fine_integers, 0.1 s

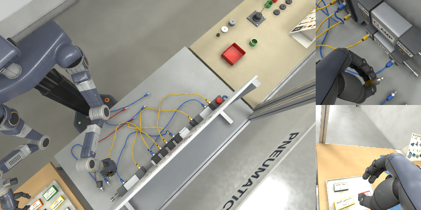R 409 -456 1101, 33 8 -94, 77 -60 21, 28, tips 15 25 124, 24 68 125, 6 68 125, -10 40 66, -21 39 60. L 585 -70 1029, 21 -47 -86, -27 -87 41, 9, tips 13 -34 125, 24 -57 126, 7 -59 126, -10 -43 56, -22 -41 51. Base. Camera 676 224 2173, -17 16 -97, 68 74 0
40878,-45582,110107,26994,13589,5067,2794,1527,2531,12406,2356,6817,12532,624,6833,12521,-1009,3993,6609,-2101,3938,5951,58491,-7043,102942,26329,-3030,3813,885,1332,-3372,12453,2399,-5661,12570,659,-5853,12560,-996,-4337,5562,-2170,-4135,5112,0,0,0

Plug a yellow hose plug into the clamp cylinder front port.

40884,-45610,110093,26987,13587,5066,2814,1525,2507,12416,2350,6856,12517,625,6817,12515,-1016,3982,6599,-2070,3942,5965,58931,-6808,103509,26131,-1130,4468,0,1749,-6044,11373,2092,-4241,11985,547,-4542,11929,-1009,-4367,5535,-2131,-4132,5117,-13,8,0
